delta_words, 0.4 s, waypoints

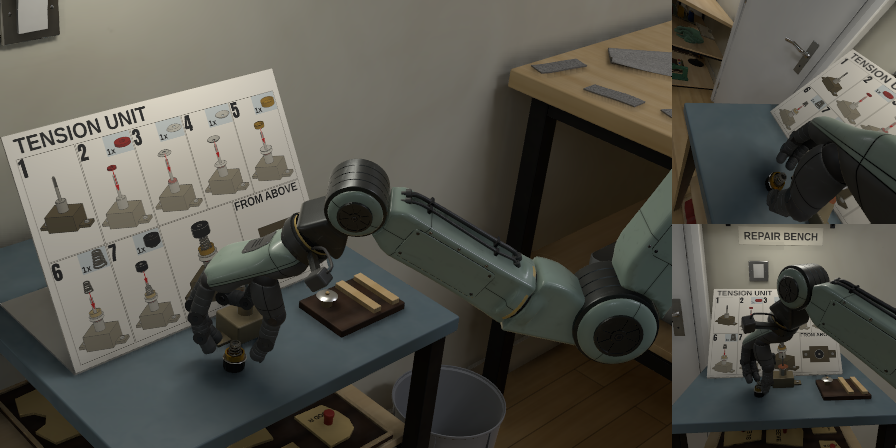R -63 808 1113, -4 100 1, -96 -4 27, 41, tips 20 26 149, 31 86 150, 8 86 150, -13 48 80. Base. Camera 850, 4 49 87, 100 -8 0

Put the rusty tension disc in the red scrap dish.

R right 1 up 56 away 15 tipaway 0 open 1t500500500i500500500m500500500r500500500 B500500501
